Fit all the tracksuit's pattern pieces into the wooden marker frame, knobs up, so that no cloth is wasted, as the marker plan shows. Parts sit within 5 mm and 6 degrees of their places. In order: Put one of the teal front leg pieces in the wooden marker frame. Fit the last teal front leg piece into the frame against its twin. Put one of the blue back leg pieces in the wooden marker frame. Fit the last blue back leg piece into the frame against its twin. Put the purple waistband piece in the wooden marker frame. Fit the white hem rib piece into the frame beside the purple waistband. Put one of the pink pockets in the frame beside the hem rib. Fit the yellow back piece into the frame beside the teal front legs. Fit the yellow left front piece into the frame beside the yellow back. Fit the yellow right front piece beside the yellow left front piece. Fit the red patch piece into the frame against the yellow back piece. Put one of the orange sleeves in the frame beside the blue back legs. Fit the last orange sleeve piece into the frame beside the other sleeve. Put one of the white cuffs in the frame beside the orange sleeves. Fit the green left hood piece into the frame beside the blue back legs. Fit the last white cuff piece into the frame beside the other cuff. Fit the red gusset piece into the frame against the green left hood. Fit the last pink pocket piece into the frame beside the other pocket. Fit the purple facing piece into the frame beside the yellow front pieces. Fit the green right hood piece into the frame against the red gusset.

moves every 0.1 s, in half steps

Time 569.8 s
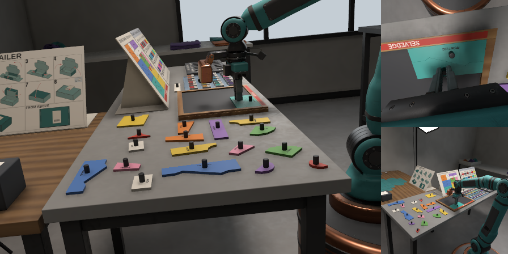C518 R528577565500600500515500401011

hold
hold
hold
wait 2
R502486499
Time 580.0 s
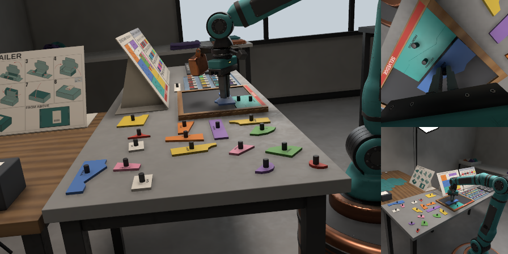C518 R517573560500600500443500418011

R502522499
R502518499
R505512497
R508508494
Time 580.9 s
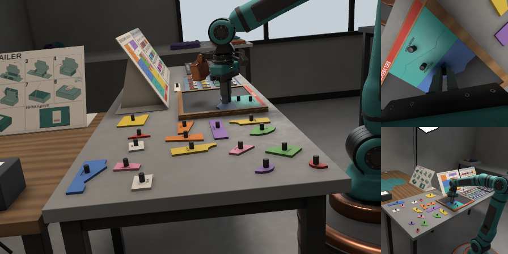C518 R518577559500600500443500418011

R502500499499502498511
hold
hold
R502498499
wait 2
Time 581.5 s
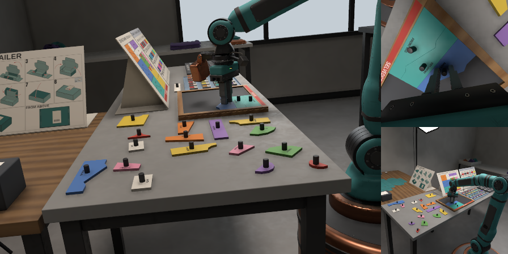C518 R518577559501600500442500419022

R502484499
R501470497
R496454491501502502500
R486446480501506502500
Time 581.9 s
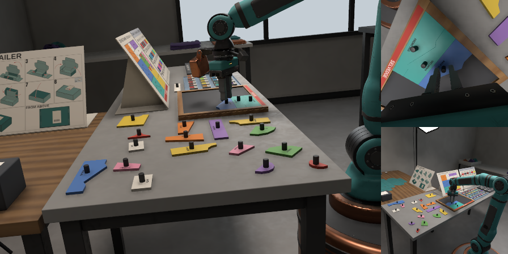C518 R517573558500600500441500419022

R465450455500516500500
R443462427500528500500
R420480398500538500500
R406492379500546500500
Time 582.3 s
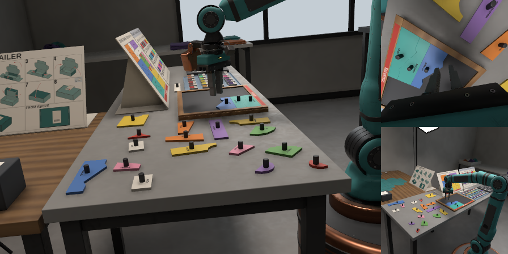C518 R507567546500600501428500430022

R399496369498548501500
R398498365498550501500
R398498365498550501500
R397498363498550501500
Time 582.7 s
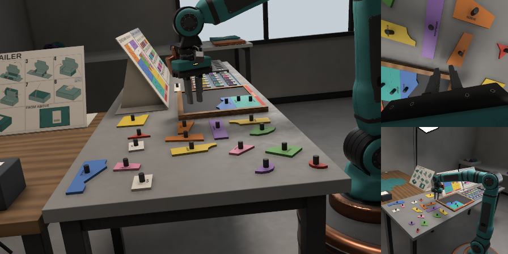C518 R489567523500600501411501454022

R395498364498550501500
R396498366498550501500
R396500366498550501500
R396500366498550501500
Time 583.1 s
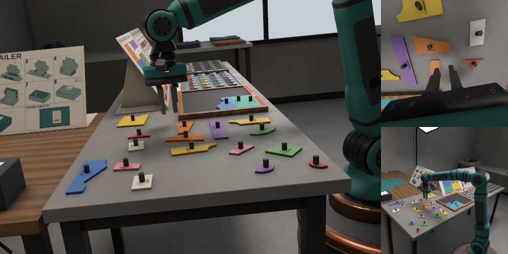C518 R471567499500600501402500483022

R396500366498552501500
R394498367498552501500
R397498368498550501500
R396498366498550501500
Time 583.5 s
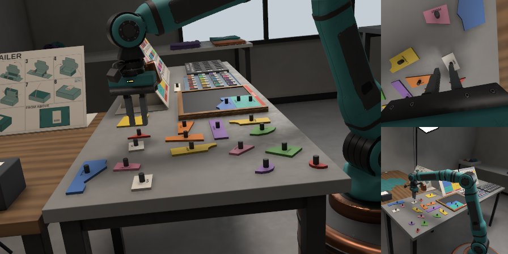C518 R453567476500600501401500513022

R397500368498550501500
R397502369498550501500
R404510378498546501500
R414518390498540501500
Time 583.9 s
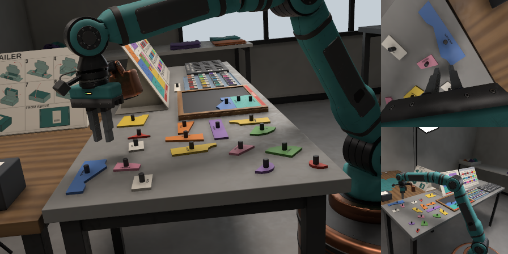C518 R436568453501600501409500541022

R437524419498530501500
R460526448498520501500
R481522474
R491516491
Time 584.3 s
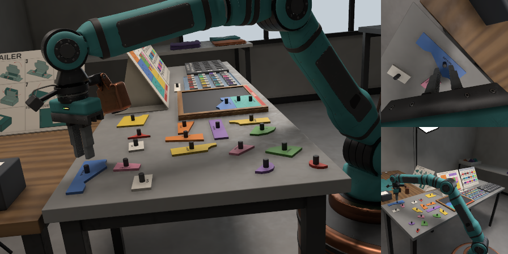C518 R428572444500600500414500552022

R497510499
R501504502
hold
hold
hold
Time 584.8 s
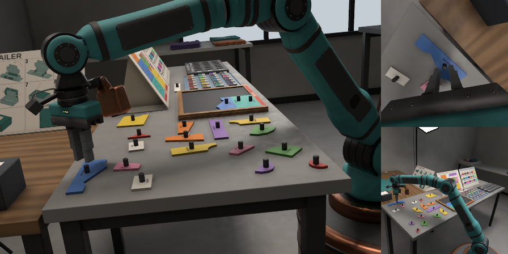C518 R428574444500600500414500551022

hold
hold
R502496504
hold
hold
R504496503
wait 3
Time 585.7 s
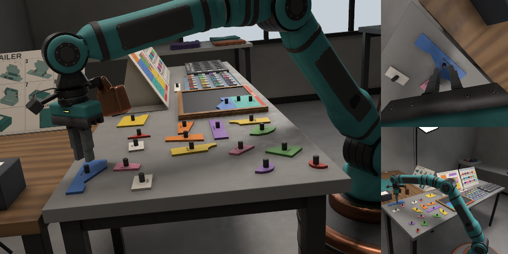C518 R428574444500600500414500551022

R503506501
R504518500
R504528500
R503530501
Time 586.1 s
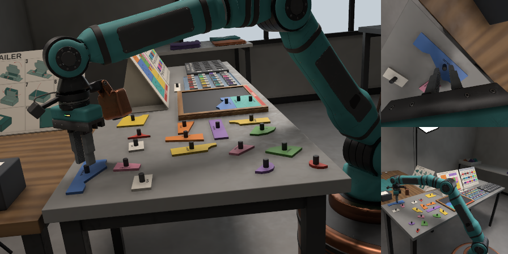C518 R428577444500600500414500551022

R503524501
R501516502
hold
hold
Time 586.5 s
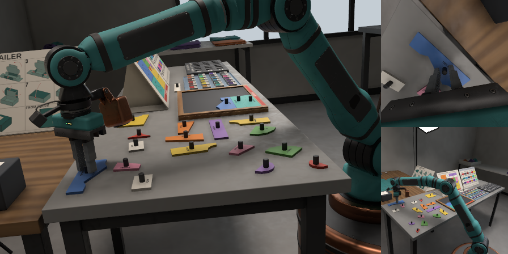C518 R428581444500600500414500551022

R503498501
R503496501500502500478
hold
hold
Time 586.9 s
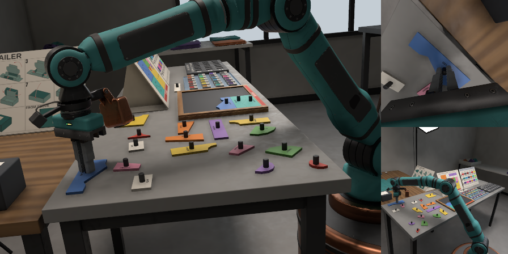C518 R428581444500600500415500552011

hold
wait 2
R503476501
R504456505
R512428516
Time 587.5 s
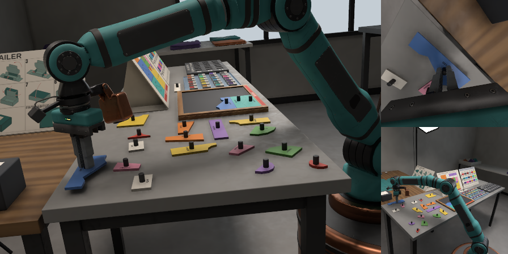C518 R429577444500600500415500552011

R524414537
R546420569
R567440599
R585466626
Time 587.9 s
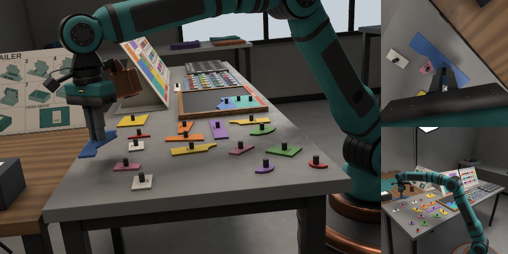C518 R436565456500600500415500552011

R592482642
R597492647
R598496648
R598498648
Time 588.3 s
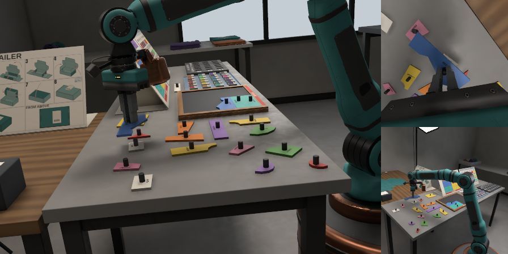C518 R452564482500600499415500552011

R599496650
R599496650
R601496651
R599498650
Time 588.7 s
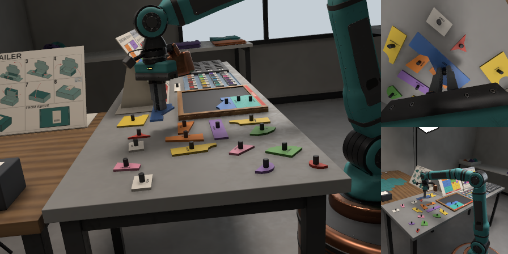C518 R469564507500600499415500552011

R599496650
R599496650
R599496650
R599498650
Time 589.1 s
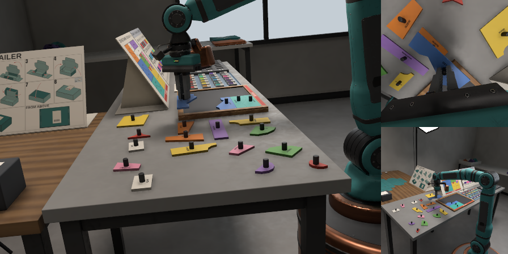C518 R486564533500600499415501552011

R598498648503500501500
R594498646
R589500635
R570508609
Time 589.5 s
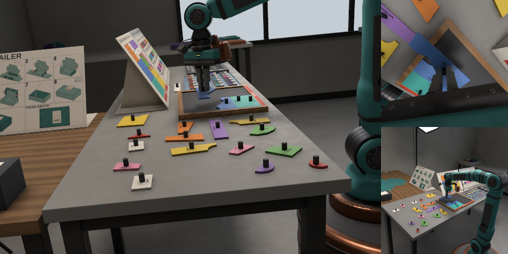C518 R501564557499600499415500552011

R551516578
R528522544
R515522522
R505520506
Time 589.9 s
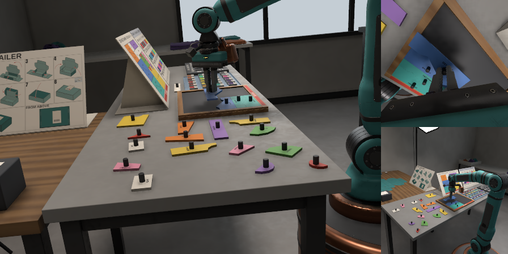C518 R506568565500600500415500552011

R503516501
hold
R500504500
hold
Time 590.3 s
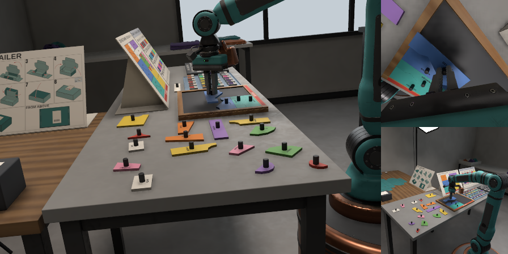C518 R506570565500600500415500552011

hold
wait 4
R501498497
hold
hold
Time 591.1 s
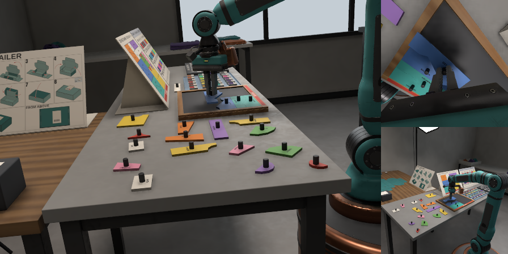C518 R506570565500600500415500552011

hold
R502506499500498500505
R503514496
R503522496
R501522497
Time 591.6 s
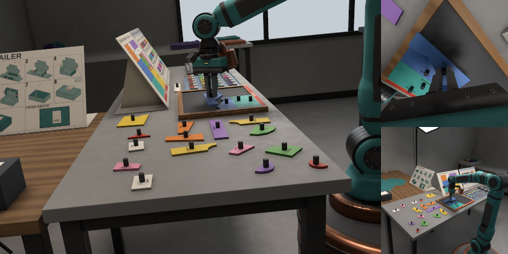C518 R506573565500600500414500551011

R502520499
R502518499
R505512497
R507508497
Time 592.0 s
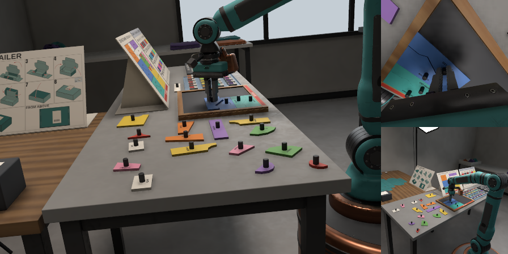C518 R506576564500600500414500551011

R507504497
R505502497
hold
R503500496
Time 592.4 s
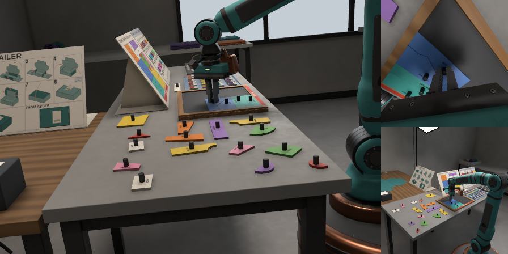C518 R507577564500600500414500551011

hold
hold
R503500496500500500511
hold
hold
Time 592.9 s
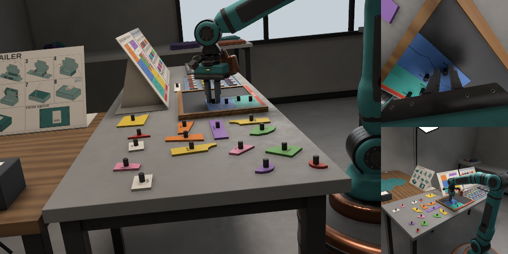C518 R507577564500600500414500551022

hold
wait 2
R503484501
R502470499
R502452490
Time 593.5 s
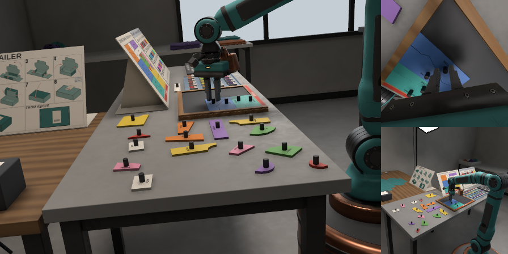C518 R507575564500600500414500551022

R500446473
R500450440
R500464402
R499478368
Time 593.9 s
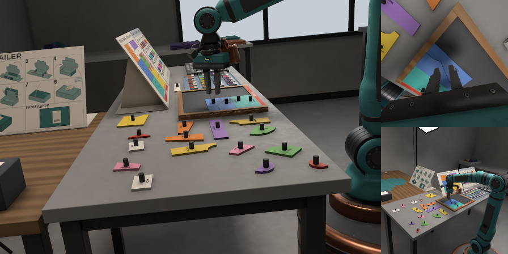C518 R507567553500600501414499551022

R498490343
R498498330
R499502327
R500510338
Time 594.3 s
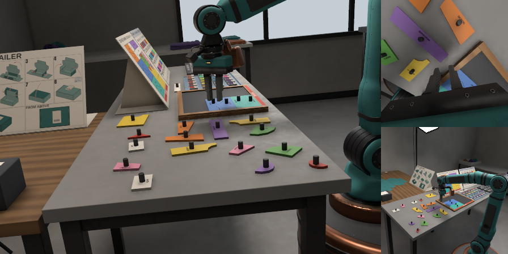C518 R506567524500600501414499552022

R502518355
R501526391496500500500
R501528428
R502524463
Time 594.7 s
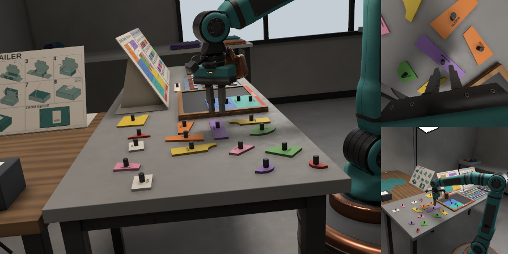C518 R506571506500600501414500552022

R502518486
R502512495
hold
R502502499500500500500
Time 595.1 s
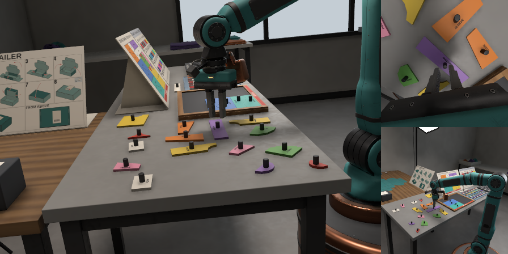C518 R506574505500600500414500552022

hold
R501498502
hold
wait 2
R501508502
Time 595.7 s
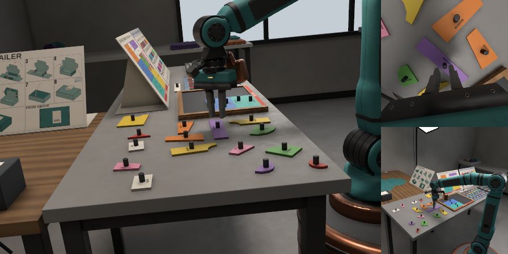C518 R506574505500600500414500552022

R500520500
R500530500
R500532500
R503526501
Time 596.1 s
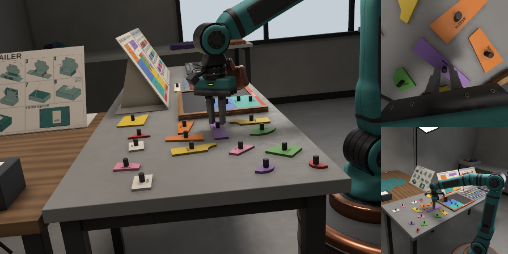C518 R506579505500600500414500552022

R503516501
hold
hold
hold
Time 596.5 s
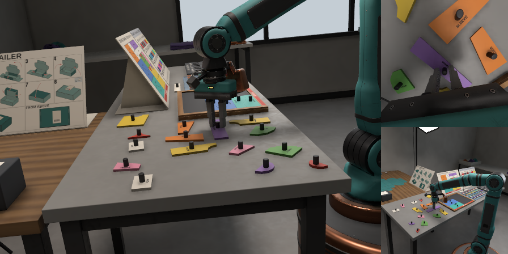C518 R506581505500600500414500552022

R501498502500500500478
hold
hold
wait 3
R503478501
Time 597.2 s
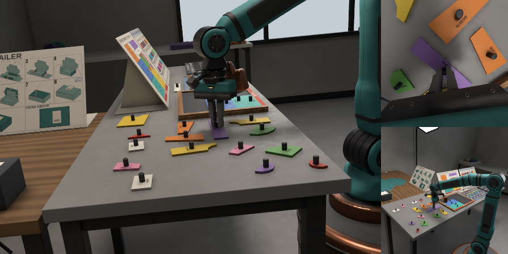C518 R506581505500600500414500552011

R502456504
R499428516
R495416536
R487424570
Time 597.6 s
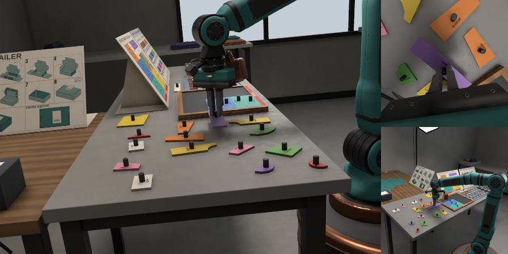C518 R506571508500600500414500552012

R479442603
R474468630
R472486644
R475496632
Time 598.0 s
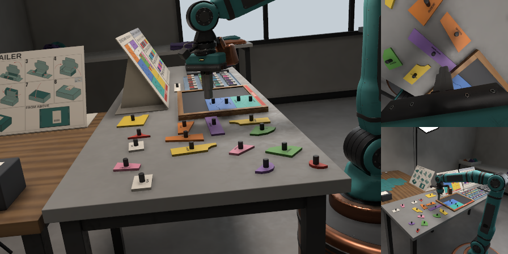C518 R501564527500600499414501551000

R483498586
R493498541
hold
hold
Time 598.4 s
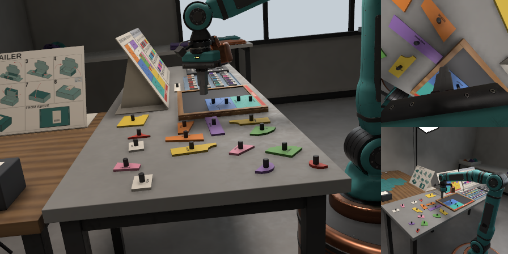C518 R499564538500600499414500551000

hold
R504502494
R507508481
R511518453
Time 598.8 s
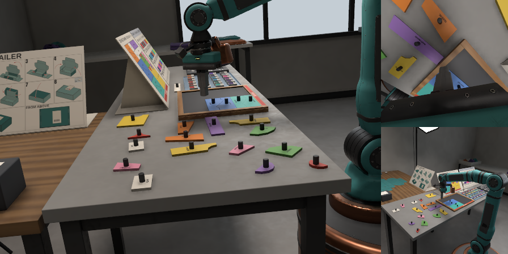C518 R499565536500600500414500552000

R517524425500500500522
R522528403
R525528395
R519528411
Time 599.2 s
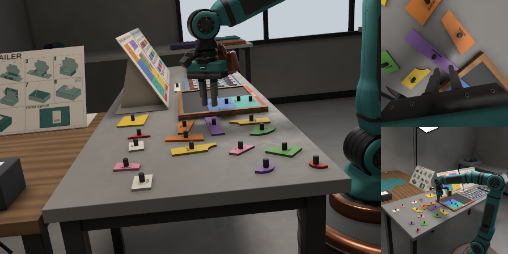C518 R502570520500600501414500552022

R514524438
R509518467
R506512486
R503506496
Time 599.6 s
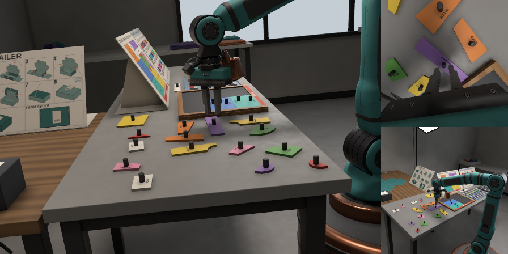C518 R504573514500600500414500552022

hold
hold
hold
R502510499
R501520497
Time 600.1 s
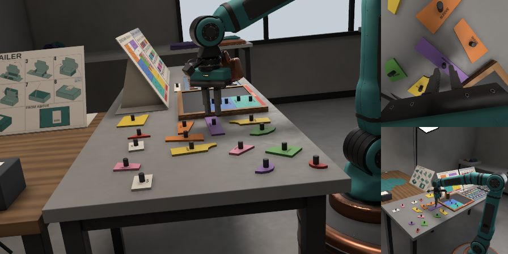C518 R504574514500600500414500552022

R501530497
R501532497
R502526499
R503516501
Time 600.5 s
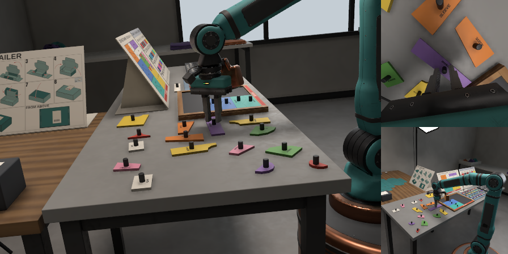C518 R504580514500600500414500552022

R503506501
hold
hold
R503498501501500502478
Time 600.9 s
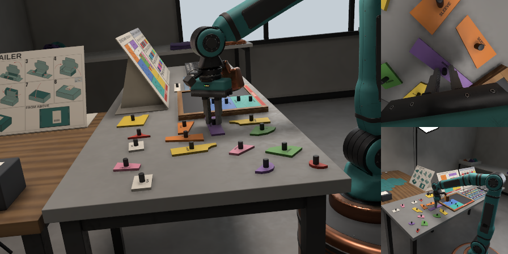C518 R504581514500600500414500552022

hold
hold
hold
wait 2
R501478502
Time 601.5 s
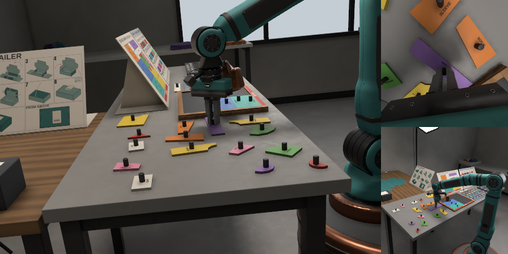C518 R504581514500600500414500552011

R500456504
R497428517
R493414537
R486424573
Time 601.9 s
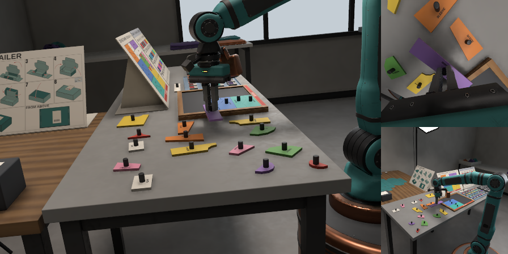C518 R503569518499600500414499552011

R479442608499502498500
R473468637
R469484652500502500500
R468494660
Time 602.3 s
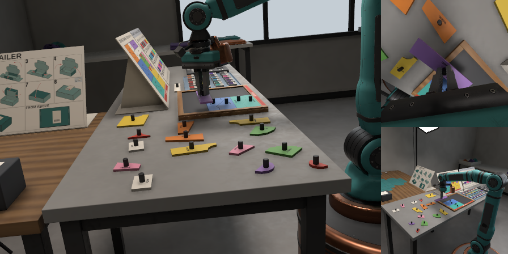C518 R498564540500600499415501552011

R468498664503502501500
R468500664
R468500664
R468500664
